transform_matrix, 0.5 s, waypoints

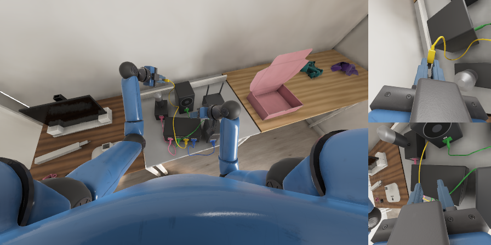R 447 -95 221, 41 50 -76, 15 -86 -49, 34. L 677 75 278, 50 -53 -68, -71 19 -67, 13. Base. Camera 96 -5 781, 49 -4 -87, -8 -100 0
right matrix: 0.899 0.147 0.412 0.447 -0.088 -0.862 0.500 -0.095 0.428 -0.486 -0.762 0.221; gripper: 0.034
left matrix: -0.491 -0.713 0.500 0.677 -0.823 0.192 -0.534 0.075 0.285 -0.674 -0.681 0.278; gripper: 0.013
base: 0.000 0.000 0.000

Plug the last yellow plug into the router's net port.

right matrix: 0.844 -0.386 0.373 0.466 -0.537 -0.587 0.606 -0.114 -0.015 -0.712 -0.702 0.227
left matrix: -0.608 -0.571 0.552 0.645 -0.777 0.283 -0.562 0.025 0.164 -0.771 -0.616 0.283; gripper: 0.000
